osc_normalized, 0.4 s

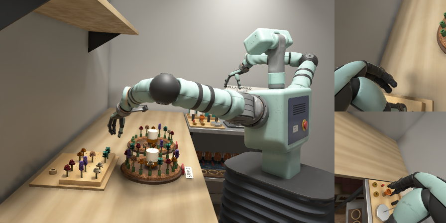R 456 -363 310, 0 0 -100, 100 0 0, 81, tips 13 -10 103, 18 89 104, 3 90 105. L 535 420 121, 2 3 -100, -100 -2 -2, 29, tips 13 -19 105, 20 -60 105, 5 -60 105. Base. Camera -383 1085 454, 67 -71 -20, -72 -69 7

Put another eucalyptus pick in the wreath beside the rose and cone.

[0.000, 0.000, 0.000, 0.000, 0.000, 0.000, -1.00, 0.000, 0.000, 0.000, 0.000, 0.000, 0.000, 0.000, 0.000, 0.000, -0.163, 0.322, -0.115, -0.047, 0.019, 0.065, 0.28, 0.000, 0.000, 0.000, 0.000, 0.000, 0.000, 0.000, 0.000, 0.000, 0.000, 0.000, 0.000]
